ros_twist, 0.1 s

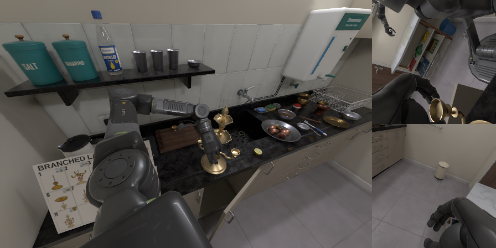R 97 -732 221, 9 32 -94, 96 -27 0, 19, tips 15 30 124, 23 64 125, 7 64 125, -10 40 66, -22 39 59. L 338 313 183, 31 -15 -94, 44 90 0, 35, tips 15 -21 124, 23 -71 125, 6 -71 125, -11 -42 56, -22 -42 51. Base. Head 57 38. Camera 36 71 666, 43 66 -62, 84 -54 0

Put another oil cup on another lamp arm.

right_twist: {linear: {x: 0.000, y: 0.000, z: 0.000}, angular: {x: 0.00, y: 0.00, z: 0.00}}
right_gripper: {position: 0.019}
right_thumb: {thumb_x: 0.000, thumb_y: 0.000, thumb_z: 0.000}
right_index: {index_x: 0.000, index_y: 0.000, index_z: 0.000}
right_middle: {middle_x: 0.000, middle_y: 0.000, middle_z: 0.000}
right_ring: {ring_x: 0.000, ring_y: 0.000, ring_z: 0.000}
right_little: {little_x: 0.000, little_y: 0.000, little_z: 0.000}
left_twist: {linear: {x: 0.000, y: -0.004, z: -0.005}, angular: {x: 0.03, y: 0.02, z: 0.00}}
left_gripper: {position: 0.020}
left_thumb: {thumb_x: 0.000, thumb_y: 0.000, thumb_z: 0.000}
left_index: {index_x: 0.000, index_y: 0.000, index_z: 0.000}
left_middle: {middle_x: 0.000, middle_y: 0.000, middle_z: 0.000}
left_ring: {ring_x: 0.000, ring_y: 0.000, ring_z: 0.000}
left_little: {little_x: 0.000, little_y: 0.000, little_z: 0.000}
cmd_vel: {linear: {x: 0.000, y: 0.000}, angular: {z: 0.00}}
head: {pan: 0.00, tilt: 0.00}
